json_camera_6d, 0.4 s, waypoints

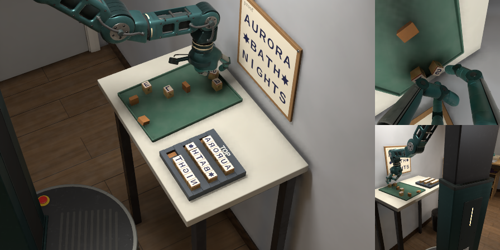R 75 -169 1903, 23 26 94, 39 -91 16, 39, tips 0 30 106, 23 13 152, -24 14 153. Base. Camera 1357, -2 -67 -74
{"arm": {"position": [0.075, -0.169, 1.903], "rotation": [-0.892, -0.325, 0.314, 0.387, -0.908, 0.159], "gripper": 0.039, "thumb": [0.000, 0.030, 0.106], "index": [0.023, 0.013, 0.152], "middle": [-0.024, 0.014, 0.153]}, "base": [0.000, 0.000, 0.000]}

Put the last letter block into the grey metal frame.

{"arm": {"position": [0.073, -0.154, 1.918], "rotation": [-0.893, -0.320, 0.318, 0.380, -0.913, 0.149], "gripper": 0.039, "thumb": [0.000, 0.030, 0.107], "index": [0.024, 0.014, 0.153], "middle": [-0.023, 0.013, 0.153]}, "base": [0.000, 0.000, 0.000]}
